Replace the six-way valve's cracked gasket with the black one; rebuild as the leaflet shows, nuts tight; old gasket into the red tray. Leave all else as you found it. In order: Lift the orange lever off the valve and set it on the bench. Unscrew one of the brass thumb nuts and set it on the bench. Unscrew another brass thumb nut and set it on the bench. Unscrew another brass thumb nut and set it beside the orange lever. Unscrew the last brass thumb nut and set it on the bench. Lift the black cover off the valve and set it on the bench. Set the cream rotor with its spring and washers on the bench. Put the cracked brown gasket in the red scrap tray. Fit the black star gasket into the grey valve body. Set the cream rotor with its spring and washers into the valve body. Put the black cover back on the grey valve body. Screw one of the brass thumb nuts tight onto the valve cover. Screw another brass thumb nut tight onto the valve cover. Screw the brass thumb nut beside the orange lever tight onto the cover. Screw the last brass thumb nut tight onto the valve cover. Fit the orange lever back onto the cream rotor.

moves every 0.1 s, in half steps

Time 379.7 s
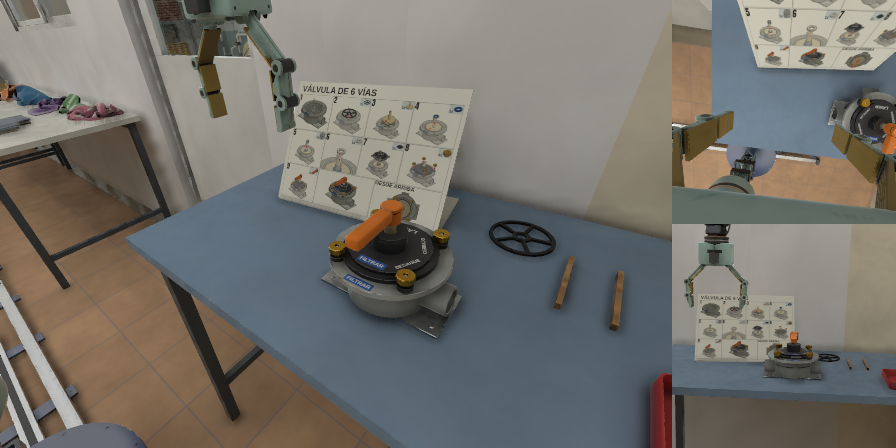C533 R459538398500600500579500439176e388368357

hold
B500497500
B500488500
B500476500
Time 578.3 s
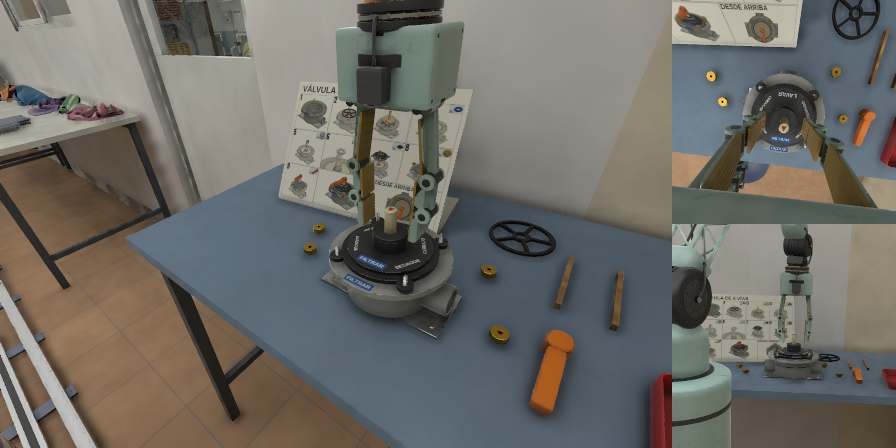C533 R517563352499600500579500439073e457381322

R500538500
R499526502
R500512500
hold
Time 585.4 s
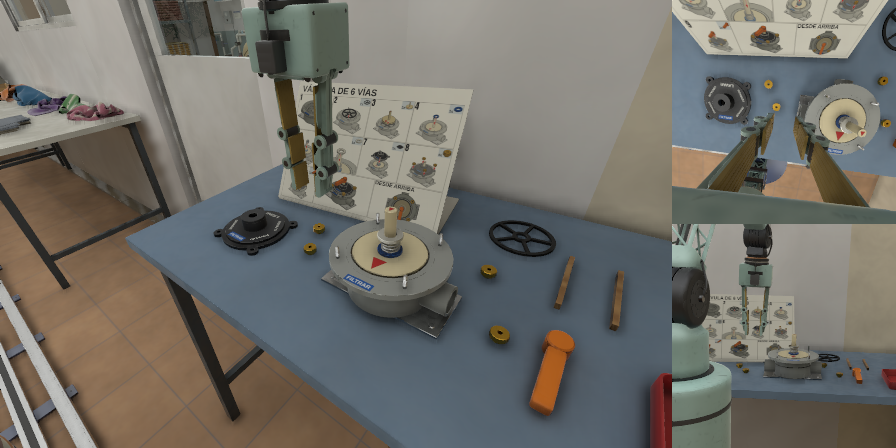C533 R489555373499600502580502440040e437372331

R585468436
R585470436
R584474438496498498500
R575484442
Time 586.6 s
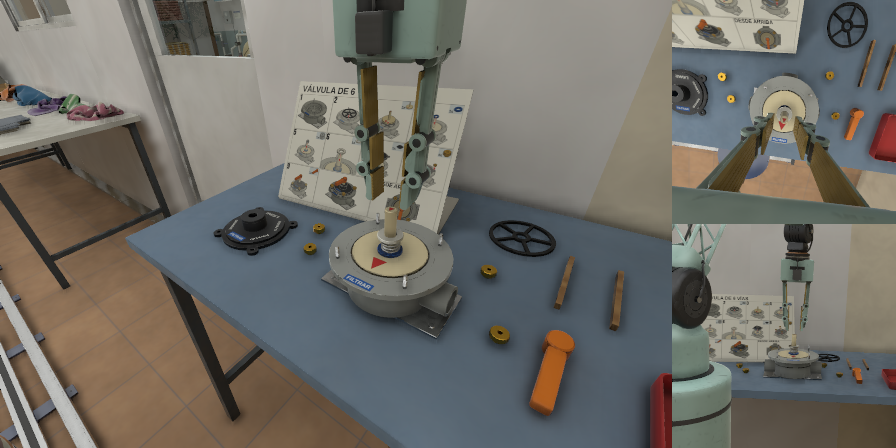C533 R517550352500600500580500441040e449374318

R500508500500502500500
R502518501500504500500
R502530501
R500538500
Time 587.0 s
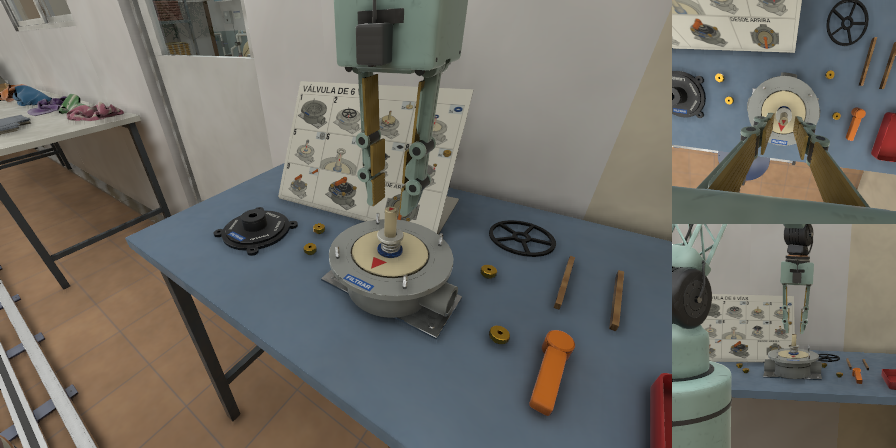C533 R517553352500600500579500439040e451376319

R500542500
R500538500
R498528499
R500520500
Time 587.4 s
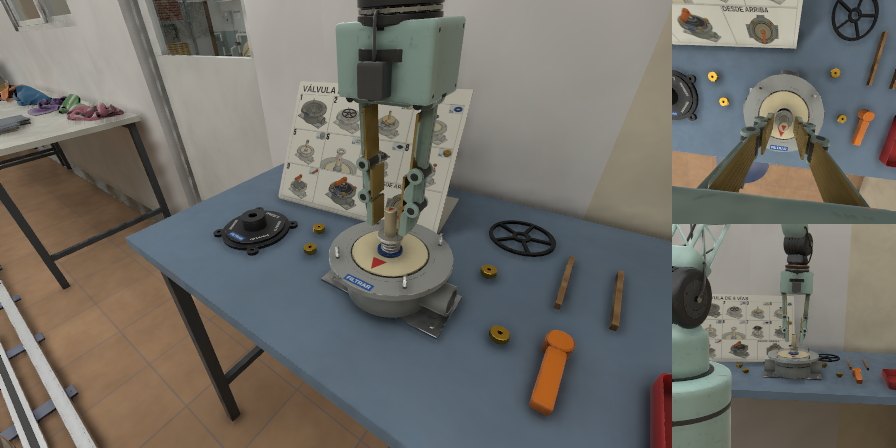C533 R517561352500600500579500439040e456380322

R500510500
hold
hold
R500498500500500500469
hold
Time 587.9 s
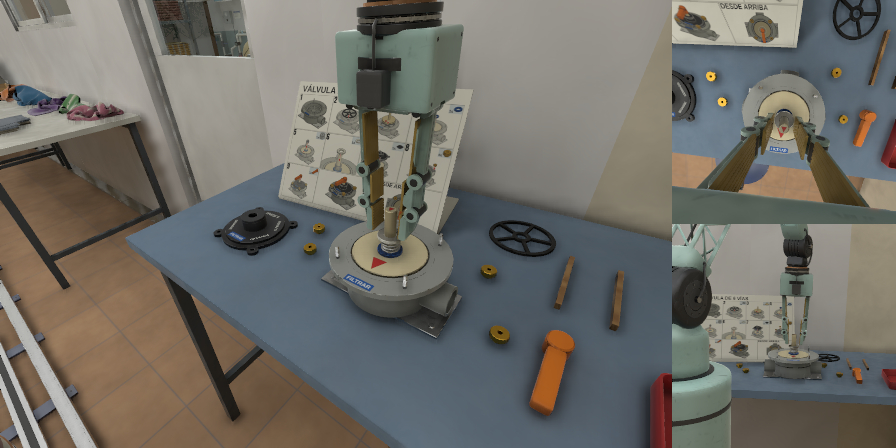C533 R517563352500600500579500439040e457381322

hold
hold
hold
hold
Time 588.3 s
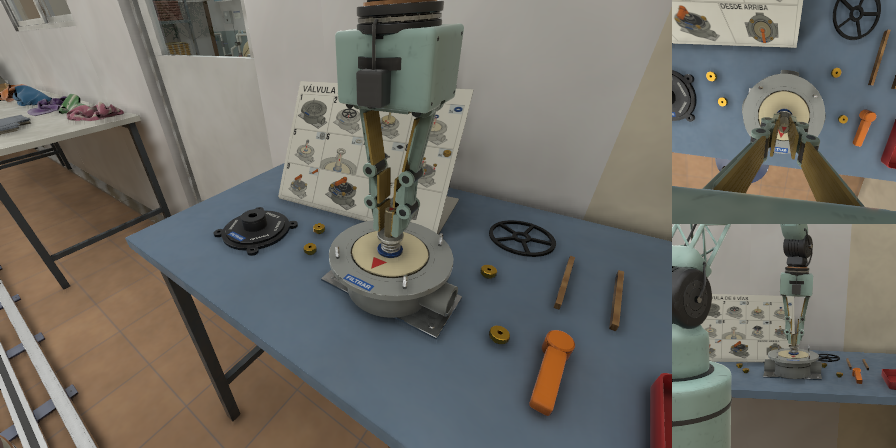C533 R517562352500600500579500439017e457381322

hold
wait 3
R500488500
R500476500
R501456498
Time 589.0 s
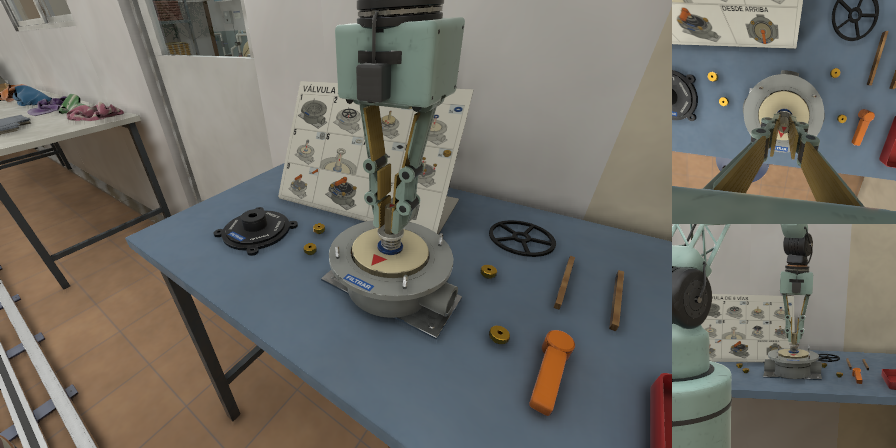C533 R517560352500600500579500439017e455380321

R502446492
R506450471
R514464451
R522482426
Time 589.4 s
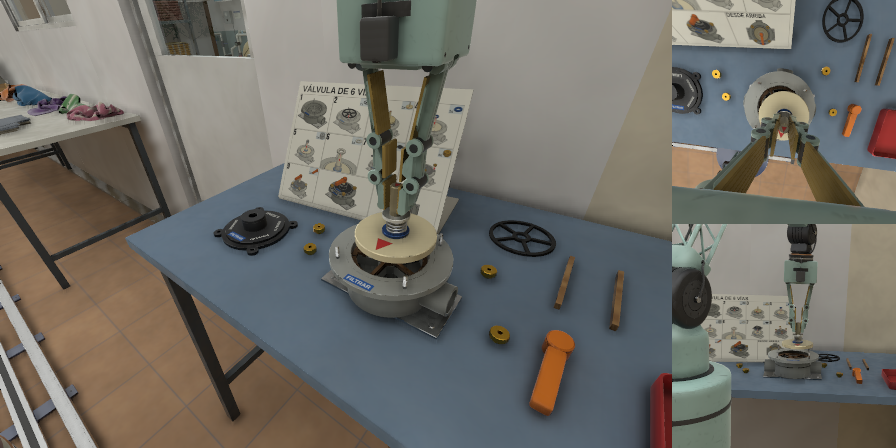C533 R519550347500600500579500439017e450374315

R527494408500502500500
R529504400498502499500
R528508402
R528514402
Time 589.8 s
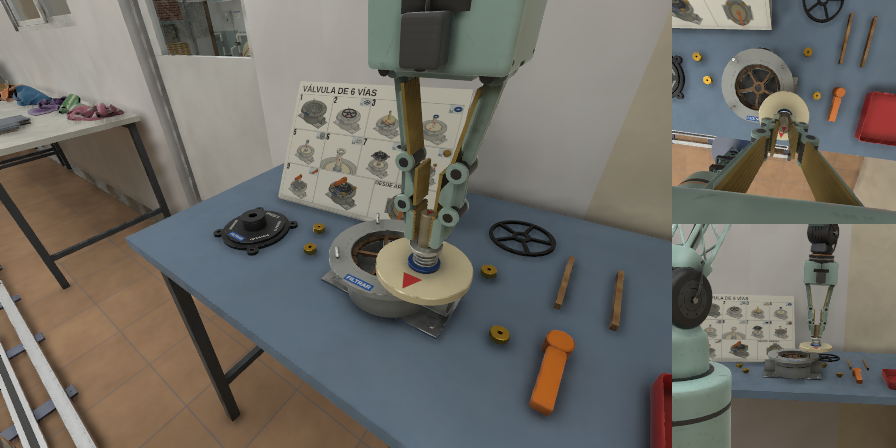C533 R525550326500600502579501439017e454374303

R527518404
R525528416
R521538432
R514554460
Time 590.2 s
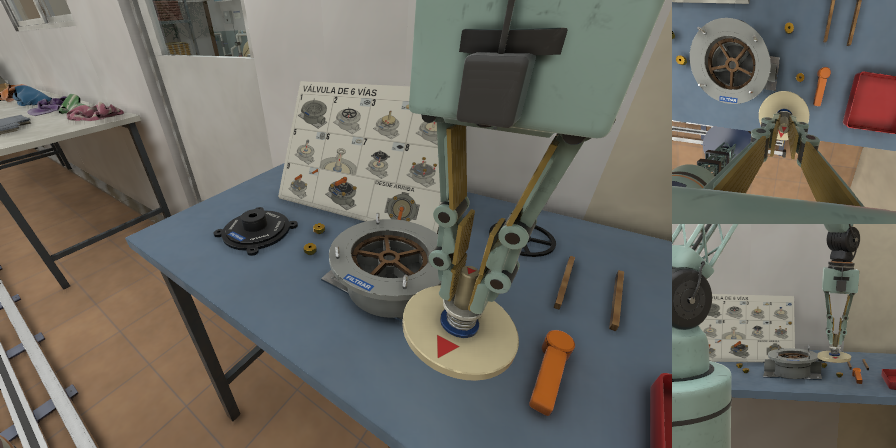C533 R530557308499600501579501439017e461377294

R506564483
R501572498
R499572502
R499556502
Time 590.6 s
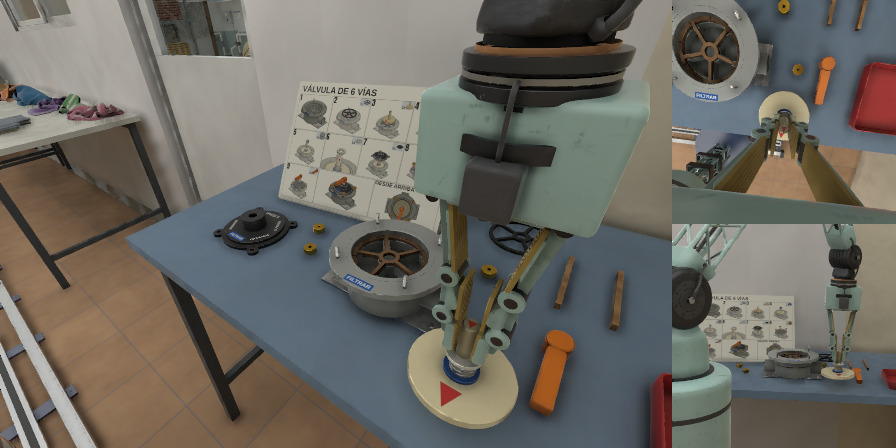C533 R531572305500600500579500439017e472386295

R499534502
R499512502
hold
R500500500
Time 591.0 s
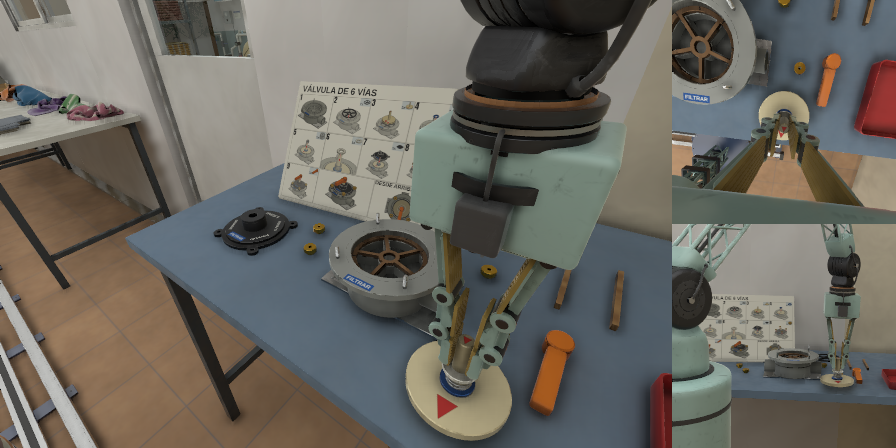C533 R531576305500600500579500439017e475388296

hold
hold
R500506500
R500514500
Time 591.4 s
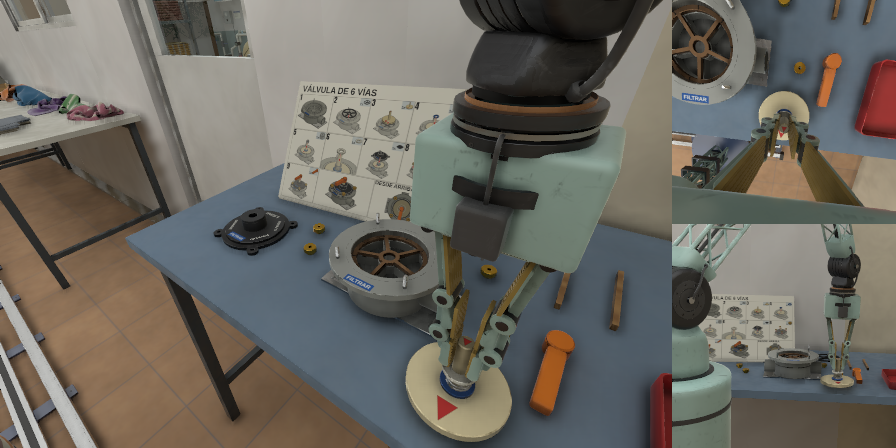C533 R531578305500600500579500439017e475389296

R500518500
R500516500500498500523
R500508500
R500502500
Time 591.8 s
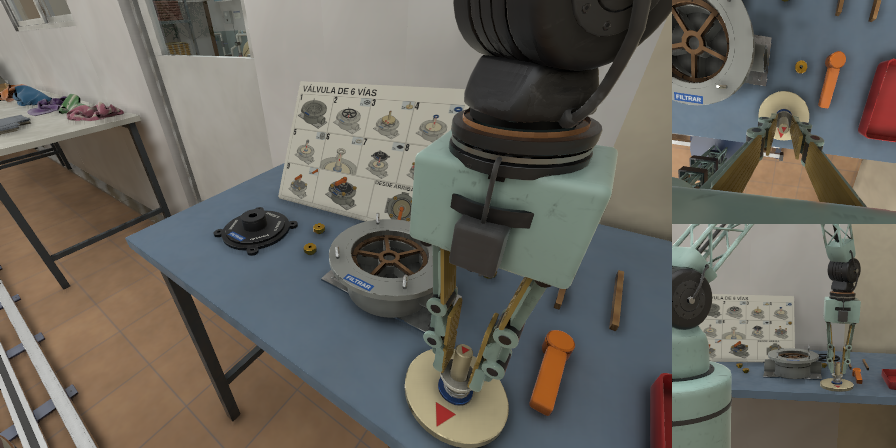C533 R531581305500600500579500439034e478391296

hold
hold
hold
hold
hold
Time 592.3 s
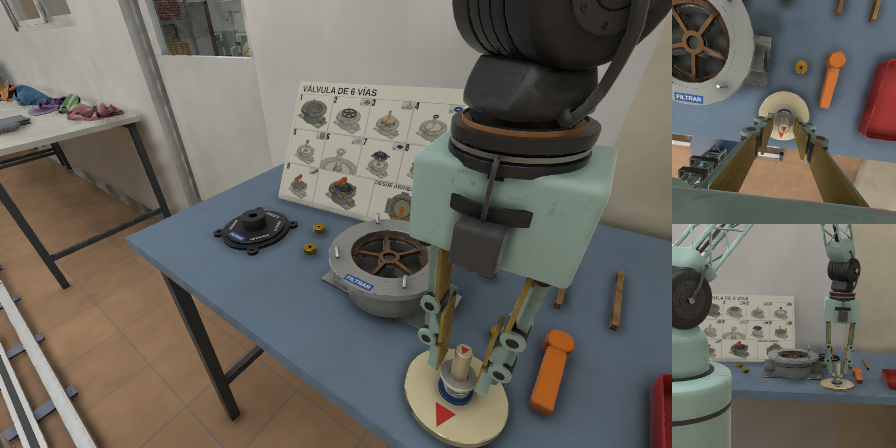C533 R531580305500600500579500439040e478391296

R500488500
R500472500
R500448500
R499432502500500500518
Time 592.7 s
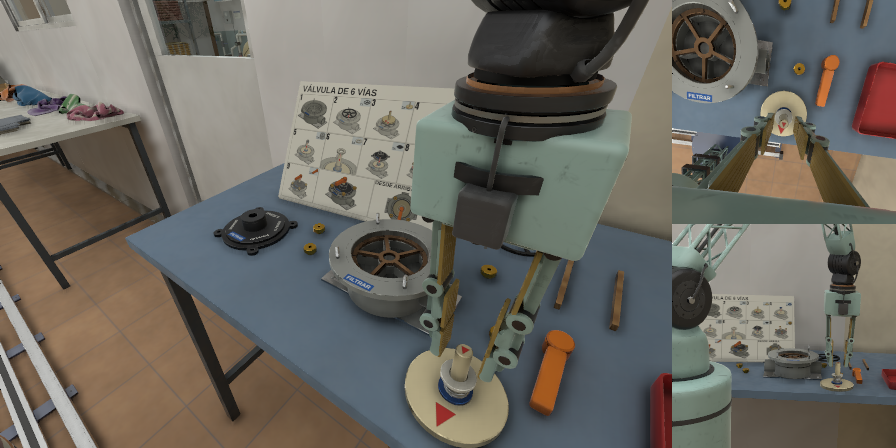C533 R531572305500600500579500439040e473387295

R499430506
R497440514
R491456540
R482468565
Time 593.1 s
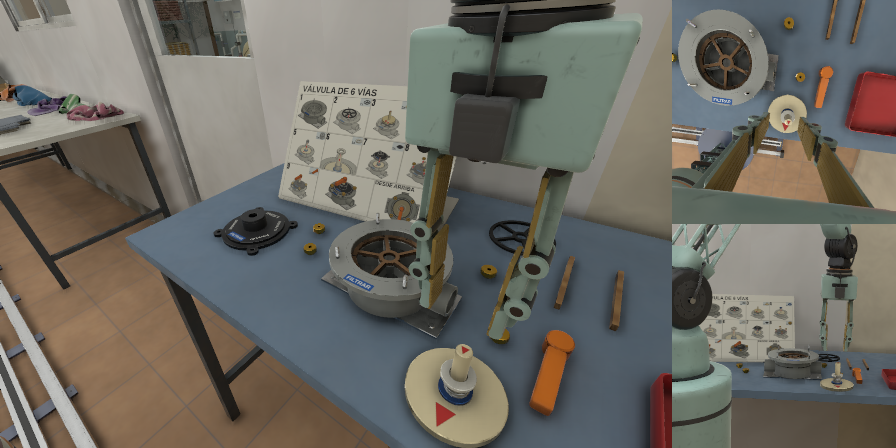C533 R530560312501600500579499439058e464379296

R477484587
R477496596
R477502601
R475504600
